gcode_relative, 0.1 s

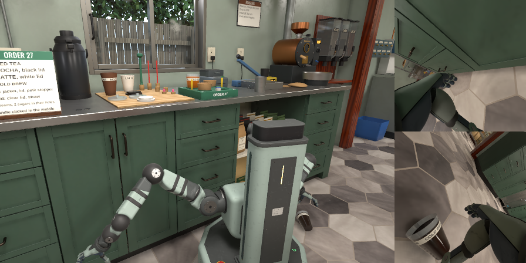R 330 -583 155, -11 3 -99, -26 -96 0, 81, tips 13 -27 93, 18 105 94, 3 106 95, -11 107 91. L 29 720 290, 1 0 -100, -35 -94 0, 81, tips 13 22 97, 18 -100 98, 3 -101 99, -11 -101 95. Base. Camera -830 489 1131, 92 -23 -30, -24 -97 1

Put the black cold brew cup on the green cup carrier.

T1 G91 G1 X1.6 Y-1.4 Z-15.6
T1 M100 (thumb) 0.0 -2.1 -1.4
T1 M100 (index) 0.0 -2.7 1.6
